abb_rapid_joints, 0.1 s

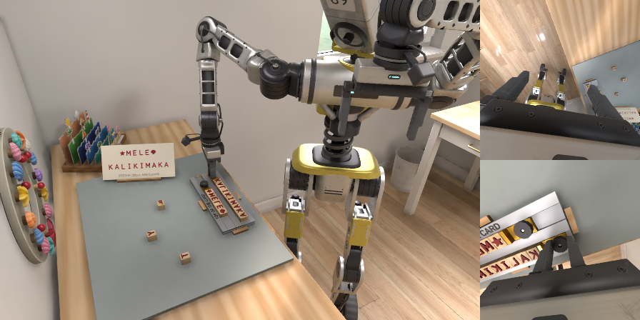R joints 61 133 -129 134 -126 34 77, 26 -432 47, 0 0 -100, -91 -42 0, 26. L joints 136 0 -113 59 -40 98 -127, 442 -14 475, 0 0 -100, 0 -100 0, 110. Torso joints 484. Base. Camera 1026 -171 766, -83 -13 -54, -16 99 0
T_ROB_R: MoveAbsJ [60.8,133.4,-129.4,133.8,-126.2,33.9,77.2], vmax, fine, tool0;
T_ROB_R: g_MoveTo 26.3;
T_ROB_L: MoveAbsJ [136.4,0.1,-113.1,59.1,-39.9,98.0,-127.2], vmax, fine, tool0;
T_ROB_L: g_MoveTo 110.0;
Set_torso [484.4];
Set_base [0.0,0.0,0.0];

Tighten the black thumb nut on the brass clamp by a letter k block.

T_ROB_R: MoveAbsJ [61.6,133.7,-129.8,133.7,-126.1,34.3,103.1], vmax, fine, tool0;
T_ROB_R: g_MoveTo 0.0;
T_ROB_L: MoveAbsJ [136.4,0.1,-113.1,59.4,-39.9,97.8,-127.1], vmax, fine, tool0;
Set_torso [485.2];
